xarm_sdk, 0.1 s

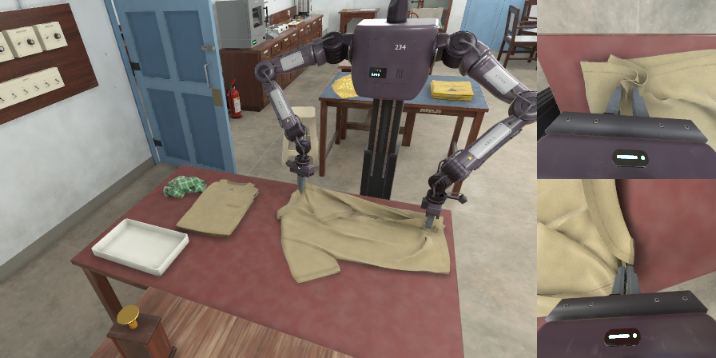R 262 -311 47, 18 0 -98, -31 -95 -6, 3. L 301 254 20, 0 0 -100, 100 -5 0, 18. Base. Camera 1441 125 932, -74 -38 -55, -41 91 -7
right.set_servo_cartesian([262.1, -310.7, 47.3, -176.8, -9.9, -18.4])
right.set_gripper_position(22)
left.set_servo_cartesian([301.1, 254.0, 20.3, 179.7, 0.0, 87.2])
left.set_gripper_position(143)
base.move(0.0, 0.0, 0.0)

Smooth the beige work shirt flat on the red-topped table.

right.set_servo_cartesian([261.9, -310.7, 47.4, -176.8, -9.8, -18.3])
right.set_gripper_position(0)
left.set_servo_cartesian([300.1, 254.6, 18.9, 180.3, 0.1, 86.7])
left.set_gripper_position(69)
base.move(0.0, -0.1, 0.0)
